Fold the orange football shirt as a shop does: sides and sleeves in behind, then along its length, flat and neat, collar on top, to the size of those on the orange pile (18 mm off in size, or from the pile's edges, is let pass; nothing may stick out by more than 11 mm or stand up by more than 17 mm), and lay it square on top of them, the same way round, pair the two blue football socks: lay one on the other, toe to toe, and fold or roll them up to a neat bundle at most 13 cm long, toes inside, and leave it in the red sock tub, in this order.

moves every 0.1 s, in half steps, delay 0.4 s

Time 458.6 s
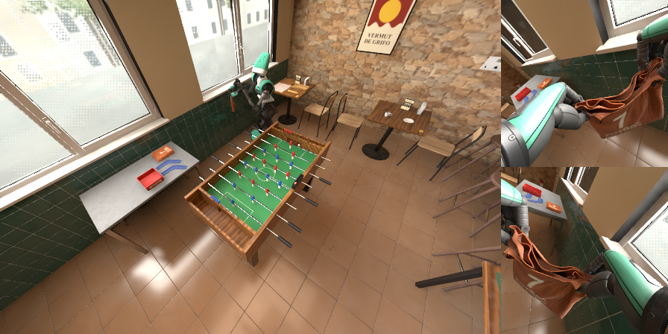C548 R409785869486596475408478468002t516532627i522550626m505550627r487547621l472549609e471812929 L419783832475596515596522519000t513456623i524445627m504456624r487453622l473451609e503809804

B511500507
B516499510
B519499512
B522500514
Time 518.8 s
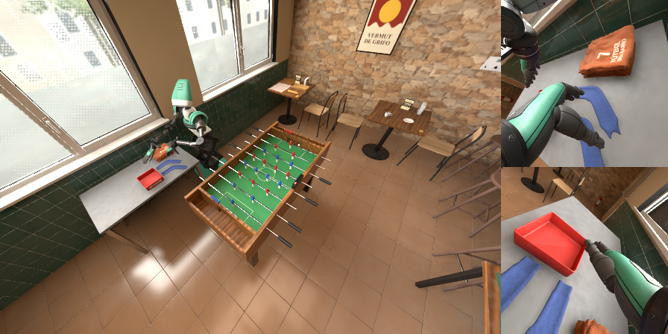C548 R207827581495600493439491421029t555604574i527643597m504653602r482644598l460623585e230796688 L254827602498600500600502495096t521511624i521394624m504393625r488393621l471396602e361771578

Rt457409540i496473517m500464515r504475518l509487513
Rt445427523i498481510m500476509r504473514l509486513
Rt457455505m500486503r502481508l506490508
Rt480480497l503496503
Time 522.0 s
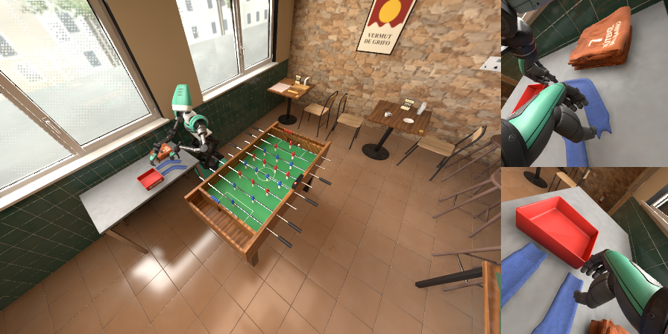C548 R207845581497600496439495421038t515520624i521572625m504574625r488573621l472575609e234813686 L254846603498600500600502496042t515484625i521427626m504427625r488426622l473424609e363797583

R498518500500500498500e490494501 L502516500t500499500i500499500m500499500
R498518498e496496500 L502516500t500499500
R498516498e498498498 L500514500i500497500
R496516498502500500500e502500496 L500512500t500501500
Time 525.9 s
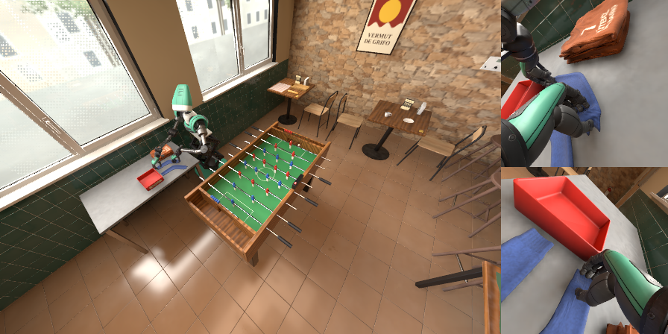C548 R206858580499600499439499421025t515525624i521566626m504566625r488567621l472567609e234812685 L253858603498600500600502495021t515471625i521435626m504435625r488433622l472431609e361802585

R504508506t500504500i500494500m500495500r500495500l500496500 L496504500i500505500m500505500r500505500l500505500
R504508506t500505500i500494500m500495500r500495500l500496500 L496506500t500497500i500505500m500504500r500505500l500505500
R504508508t500505500i500494500m500495500r500495500l500496500 L496506500t501497500i500505500m500504500r500505500l500506500
R504508508t500505500i500494499m500495500r500495500l500495500 L496506500t501496500i500505499m500504500r500505500l500506500
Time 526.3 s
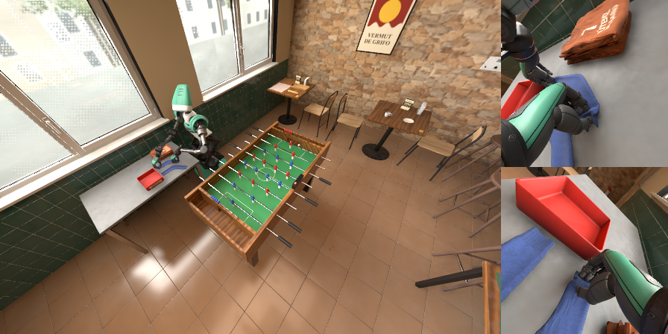C548 R207858581500600499439499420014t515530624i521559626m504560625r488561622l472562609e234813686 L252858603498600500600502495007t515464624i521443625m504441625r488439622l472437609e360802585

R504508506t500505500i500494498m500495500r500495500l500495500 L494506500t501494500i500505499m500504501r500505500l501506500
R502508504t500505500m500495500r500495500l500495500 Lt501498499m500504500r500505500l501506500
Rt501506500i500497499m500495500r500495500l500495500 Lm500505500r500505500
R500508504t501507498i500496499m500499499r500496500 Lt502483494i499508497m500503498
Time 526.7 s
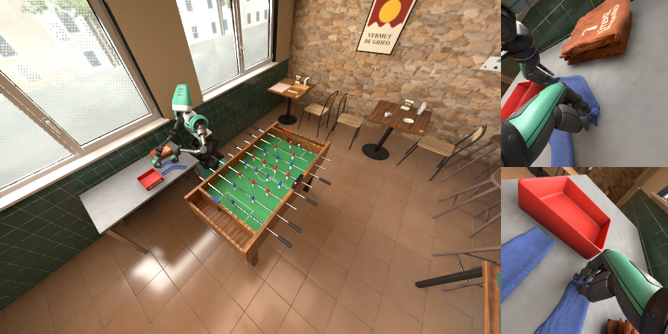C548 R208858582500600499439499420003t515535624i521552626m504554625r488555622l472557609e234814687 L251858603498600500600502495001t514463625i521449626m504447625r488445622l472444609e359803585

Rt503523491i499487495m501494497l501497500 L500506500t504467486i498515493m501506496
Rt505537481i497478490m501489494 Lt507455476i497522488m501509494
Rt506543475i496475487m501487493 Lt507456475
hold
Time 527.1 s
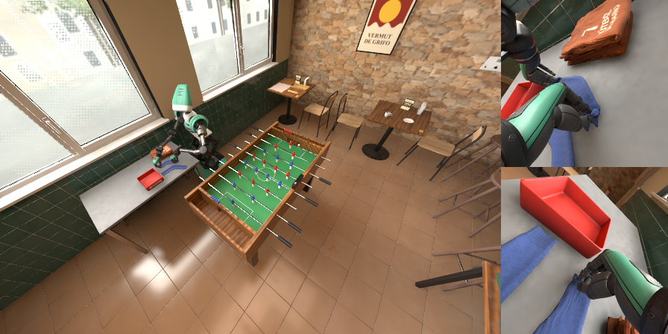C548 R208858583500600499439499420000t514537625i521552626m504550626r488549622l472551609e234814687 L250858603498600500600502495000t514464625i521450625m504452625r488451622l473450610e359803585

Li496525488
R498506502
Rt507542476i496475487m501486493 L500506498t506457476i496526487
Lt507457475m503510495
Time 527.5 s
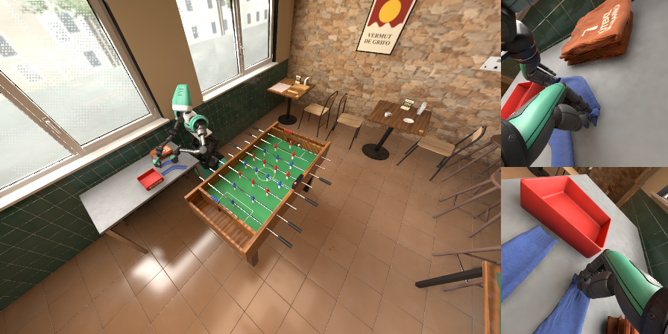C548 R209858583500600499439499420000t514539625i522550626m504550626r488547622l473549609e234814687 L250858604498600500600502495000t515460625i522448626m502451624r488453622l473451609e359803585

R500504502 L500502498
R500498500 L500496498
R500490500500500502500 L500488498m503511494
R502482500498502502500 L502480498
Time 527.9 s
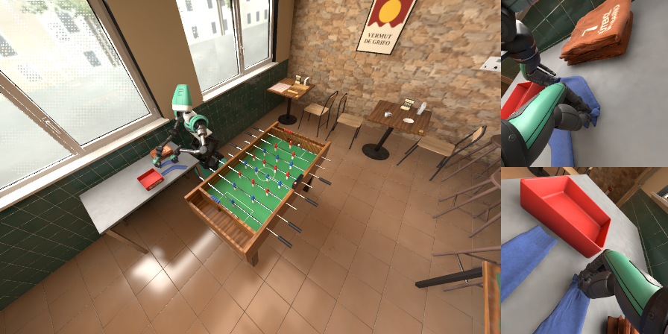C548 R209858583500600499439499420000t514539625i522550626m505550626r488547622l473549609e234814687 L250858603498600500600502495000t514460625i522449626m502451624r488453622l473451609e359803585

R504476498496502502500 L504474498t506457475
R506472496 L504472496500502500500
R506470494 L506472494
R508470492 L508472490
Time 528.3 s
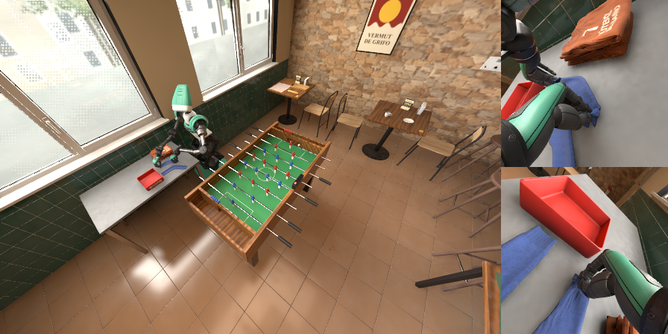C548 R208857583499600499439499421000t514539625i522550626m506551626r488547622l473549609e234814688 L250856603498600500600502495000t515460625i522448626m504451625r488453622l473451609e359802585

R510472491 L511472489
R510474491e495486490 L511476489
R510478491e491484490 L510480491
R508484490500502500500e490486492 L510482491
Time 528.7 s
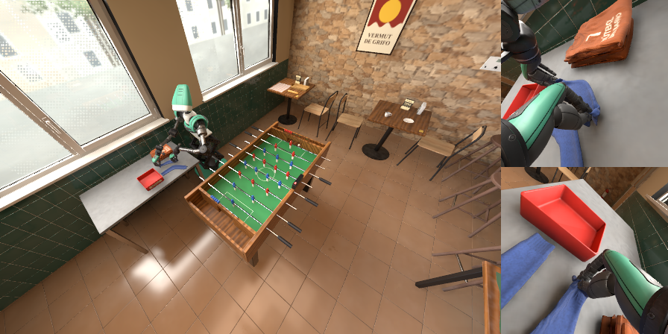C548 R210851582498600498439497421000t514539625i522550626m506551626r488547622l473549609e234814687 L251850602498600500600502495000t516459625i523448626m506450625r488453622l473451609e360799583

R508490492e492490494 L508488494
L504494496
hold
L500500500
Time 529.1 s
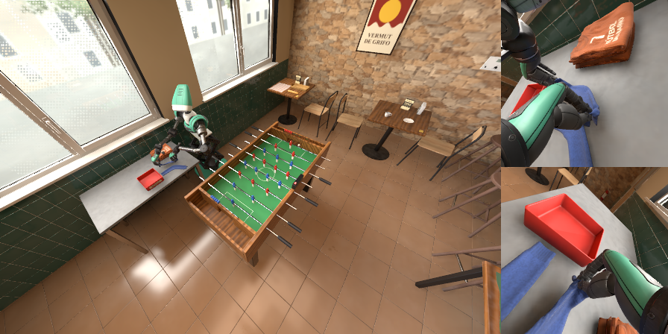C548 R212846580498600498439497421000t514539625i522550626m506551626r488547622l473549609e232811685 L253845600498600500600502495000t516459625i523448626m506450625r488453622l473451609e363796582

hold
hold
hold
hold
R500500502
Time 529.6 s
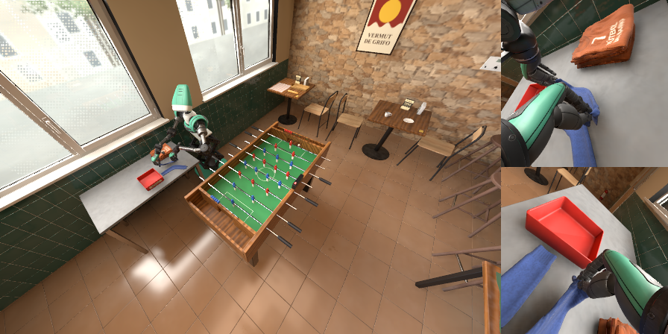C548 R213845579498600498438497422000t514539625i522550626m506551626r488547622l473549609e232810684 L254844599498600500600502495000t516459625i523448626m506450625r488453622l473451609e363795582

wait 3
R506496496 L506496498500502500500
R512490493 L510490495
R517486489500500502500 L514486491
R519484489e499486488 L519486487
R523484485500502500500e491480488 L523486485500502500500
R525484483e489476485 L525488483
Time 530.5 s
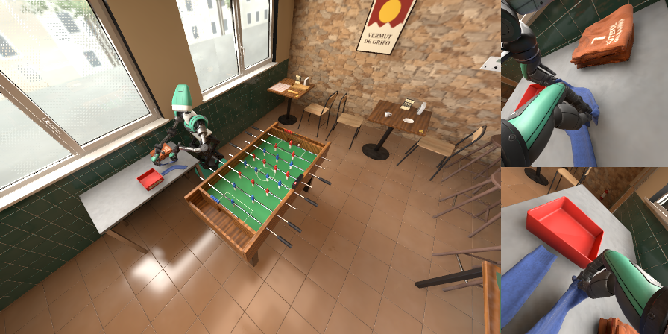C548 R214844578498600498438497422000t514539625i522550626m506551626r488547622l473549609e232810684 L255843599498600500600502494000t516459625i523448626m506450625r488453622l473451609e364794582

R527490483e493476484 L527490483
R527492481e495476484 L527492481500502500500
R529496481500502500500e499476482 L529496479
R531502480e501478480 L531502478
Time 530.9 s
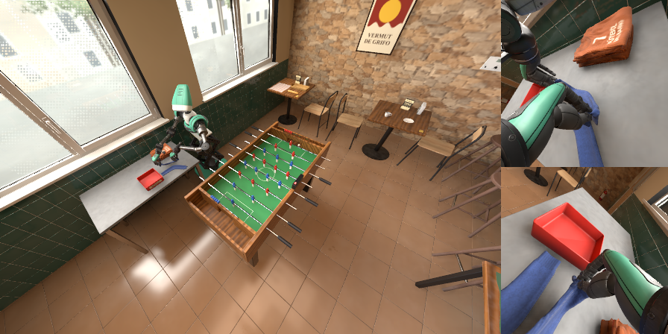C548 R218841576498600498437497422000t514539625i522550626m506551626r488547622l473549609e231806681 L260841595498600500600502493000t516459625i523448626m506450625r488453622l473451609e369790581

R531506480e505476480 L531506478500502500500
R529510479500502500500e507478478 L531512478
R523510479e509476478 L525514475
R521518479e511478479 L521516479
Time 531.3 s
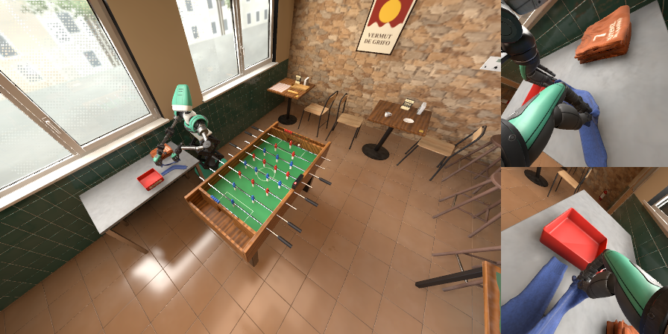C548 R225841571497600498437497423000t514539625i522550626m506551626r488547622l473549609e231801677 L266840591498600500600502492000t516459625i523448626m506450625r488453622l473451609e375783582

R515518481e511480481 L515518481
R511520483e511482483 L513522481500502500500
R509522484498502500500e513486485 L511522483
R507520486e515490487 L509522486
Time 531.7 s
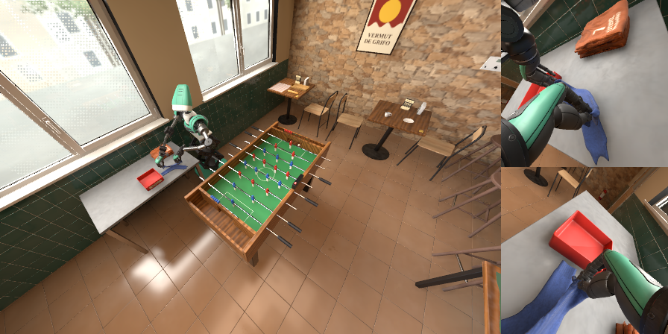C548 R230844567497600498436497423000t514539625i522550626m506551626r488547622l473549609e233796672 L272843586498600500600502491000t516459625i523448626m506450625r488453622l473451609e380778583

R505518490e515492489 L505520488
R502514492e511492487 L500514492
R500508496 L500508496
hold
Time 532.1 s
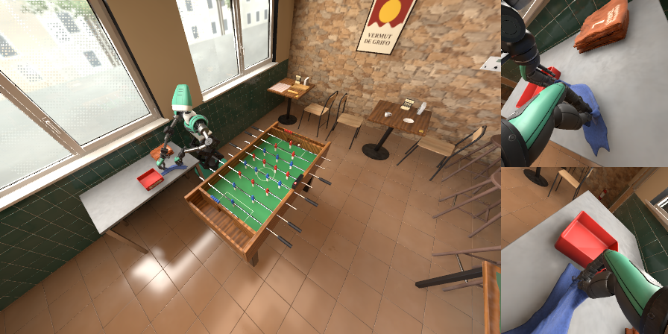C548 R232848564497600497435496424000t514539625i522550626m506551626r488547622l473549609e235793669 L274847583498600500599502490000t516459625i523448626m506450626r488453622l473451609e381778583

hold
L500498500
R500500500
R502506496 L502506496
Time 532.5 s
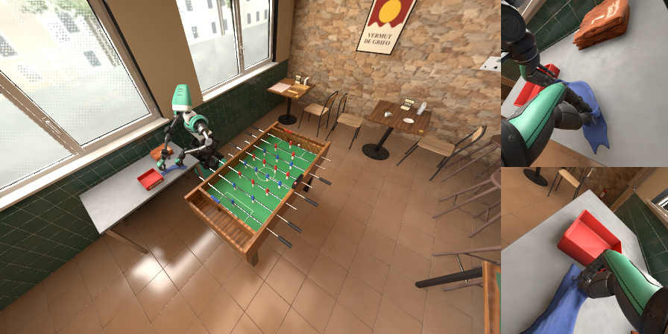C548 R232851562497600497435496424000t514539625i522550626m506551626r488547622l473549609e237792667 L274850581498600500599502490000t516459625i523448626m506450626r488453622l473451609e380779583

R504512494 L504512494
R504518492e515492489 L504518492
R502520492500502502500e515490489 L505522490
R502518492498502502500e516496491 L505520490
R502516494 L504516492
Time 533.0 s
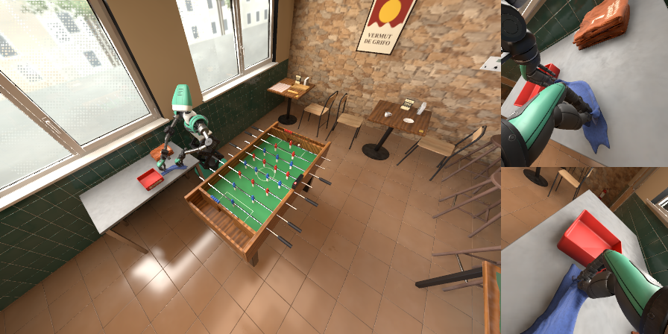C548 R232851562497600497435496424000t514539625i522550626m506551626r488547622l473549609e238792667 L274850581498600500599502490000t516459625i523448626m506450626r488453622l473451609e380779583

hold
R502502500 L502502500
hold
R500500500 L500500500
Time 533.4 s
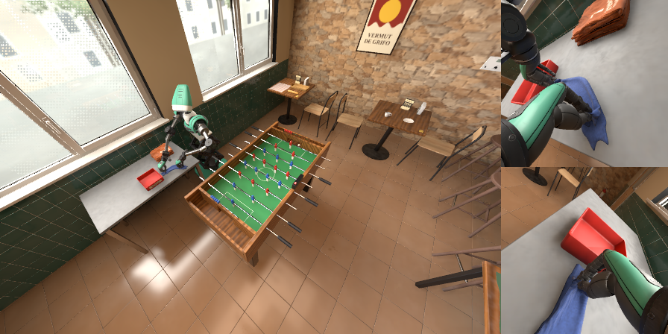C548 R233856560496600497435495424000t514539625i522550626m506551626r488547622l473549609e242791664 L276855578498600500599502490000t516459625i523448626m506450626r488453622l473451609e380780584

hold
Ri496476487m499486492 Lt505458476
R498498498t505530485i498485493m499492495r499505500l499505501 L502498500t503471485i497515493m498505496r499494501l498494501
R498498498498500500500t502507496i499503499m498507499r499515501l498511501 L506498500t500499497i498495499m499488500r499483501l498486501
R498498498498500502500t501489500i500515500m499511498r499517500l499517500 L508500500t499520500i499481499m498479500r499475500l500477500
R498500498498500502500t503485500i503517500m499514499r501512500l501517499 L508500500t500524500i499480499m499482500r500479500l501480499
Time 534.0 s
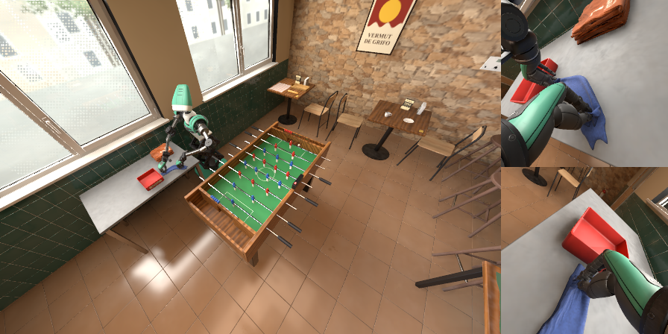C548 R233856560496600496435495424000t514539625i522550626m506551626r488547622l473549609e243791664 L276856578498600500599502490000t516459625i523448626m506450626r488453622l473451609e380781584

R496500496498500502500t502482501i502516499m500514500r501509499l503507499 L508500498t500523501i499481499m499485500r501489499
Rt500492501i500506500m500507501l501506500 L508500498t500509500i500493500m500494500r501496499l501494499
R498498496498500502500t500499501 L508500500t500501500i500499500
R498498496t500502500i499498500 L506500500r500499500
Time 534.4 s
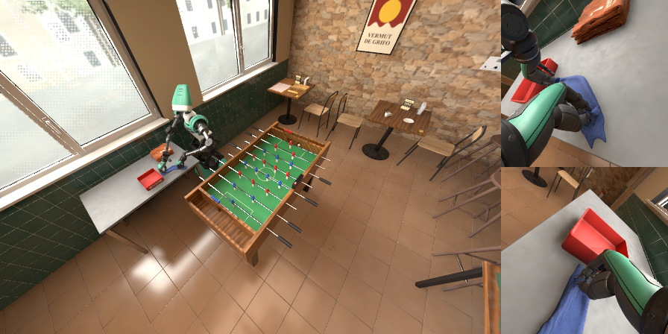C548 R233856559496600495435494424006t514537623i520558625m504558625r487561622l471561610e243791664 L277856578498600500599502490014t515466624i521438626m505435625r487434623l471434610e381779584

R498498498498500502500 L506500500
R498498498i500499500 L508500498
R496500498498500502500 L508498500
R496498496 L506498500
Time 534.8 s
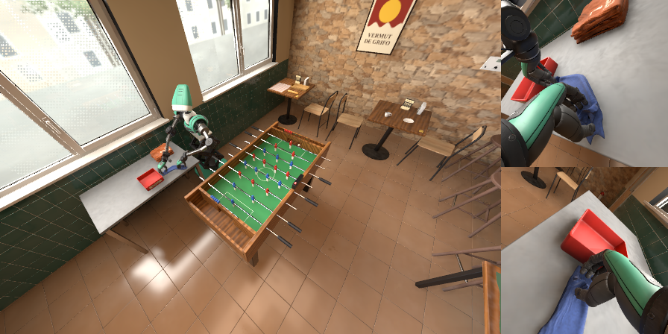C548 R232856558495600494435492425028t515525625i521568625m504568625r488568621l473570609e244791664 L279856578498600500599502490039t515481624i521426625m504426625r488427622l473424609e382778584

L504500500
hold
hold
hold
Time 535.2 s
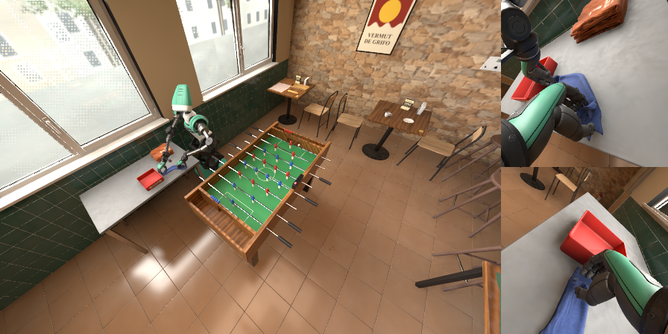C548 R232856558493600493435490425026t515526624i521567625m504568625r488568621l472570609e244791663 L280856578498600500599502490038t515480624i521426625m504426625r488426622l473424609e383777584

R502486504498498502500
R504470506496498502500
R506458508496498502500
R506452508496498504500
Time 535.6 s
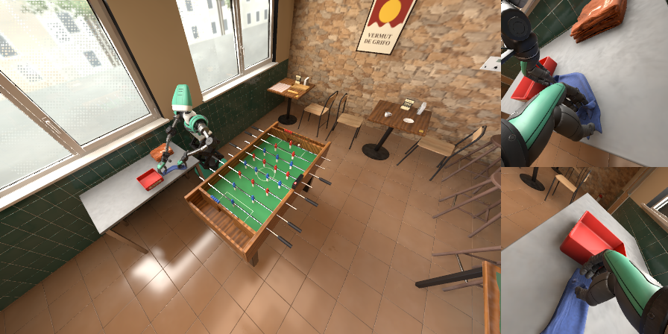C548 R232856557493600493435490425026t515526624i521567625m504568625r488568621l472570609e244791663 L281856578498600500599502490038t515480624i521426625m504426625r488426622l473424609e383776584

R506448508494498506500 L500498500
R503450510494498504500e465486514
R497454512496494502500e461478514
R491456512498490502500e461478516
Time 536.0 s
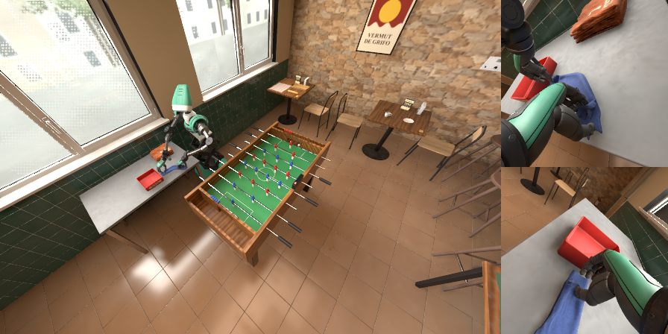C548 R232848559491599489436486424026t515526624i521567625m504568625r488568621l472570609e237790667 L280856578498600500599502490038t515480624i521426625m504426625r487426622l473424609e383776584

R483460517500486502500e459484524
R477460525500484500500e452486530
R470460531500484498500
R464464538500484498500
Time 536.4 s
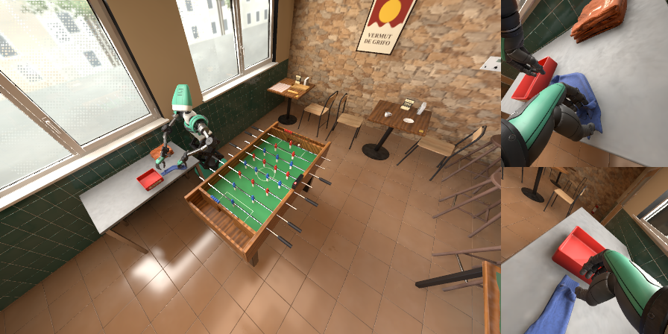C548 R232839561489598486439482423026t515526624i521567625m504568625r488568621l472570609e231788669 L281856578498600500599502490038t515480624i521426625m504426625r487426622l473424609e383776584

R456466544500484500500
R450470547502484500500
R445472549502484500500
R447478549500486500500e457486560
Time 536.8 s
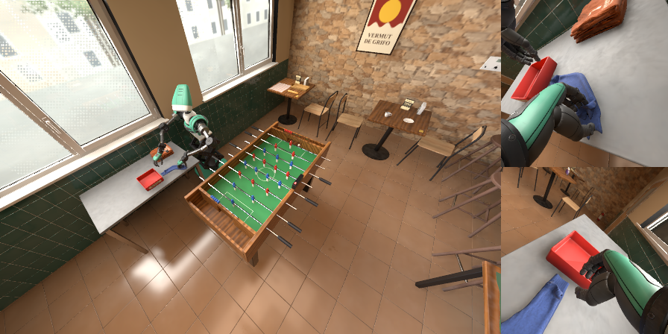C548 R226830567491598484450482416026t515526624i521567625m504568625r488568621l472570609e218784678 L280856578498600500599502490038t515480624i521426625m504426625r487426622l473424609e383776584

R466488532
R487496511
hold
hold
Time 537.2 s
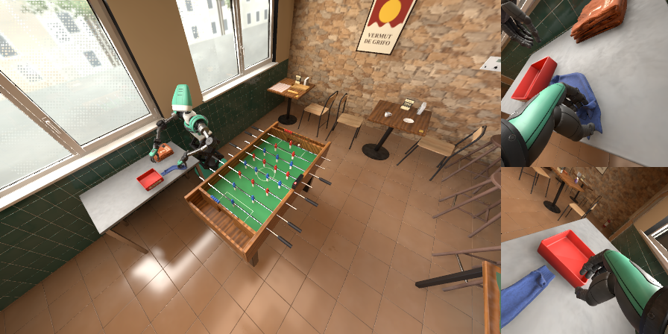C548 R215824578492598483460482410026t515526624i521567625m504568625r488568621l472570609e208782691 L280856578498600500599502490038t515480624i521426625m504426625r487426622l473424609e383776584

hold
hold
Re510528501
Re520556501
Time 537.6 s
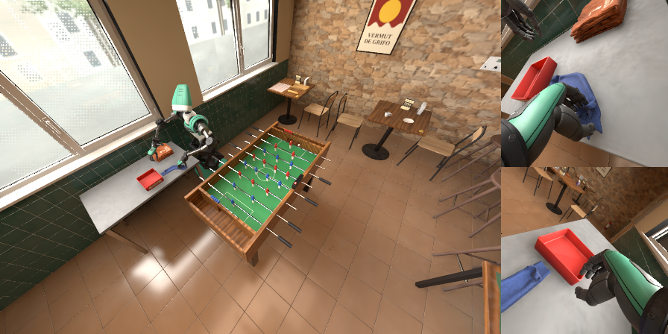C548 R213824579493598483460482410026t515526624i521567625m504568625r488568621l472570609e207781693 L281856578498600500599502490038t515480624i521426625m504426625r487426622l473424609e383776584

Re530568500
Re534568496
Re540564494
Re547562490
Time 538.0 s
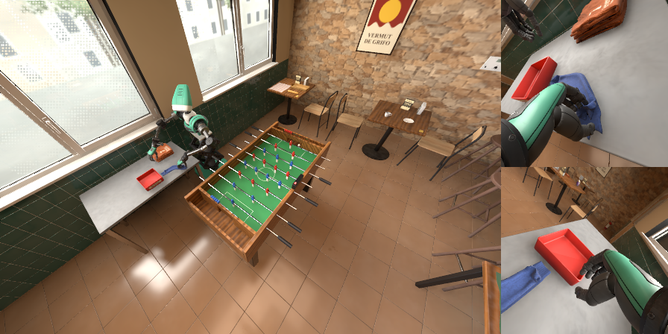C548 R213824579493598483460482410026t515526624i521567625m504568625r488568621l472570609e209787693 L280856578498600500599502490038t515480624i521426625m504426625r487426622l473424609e383776584

R502500500e551558489
Re555554485
Re561548483
R500500500e549534486
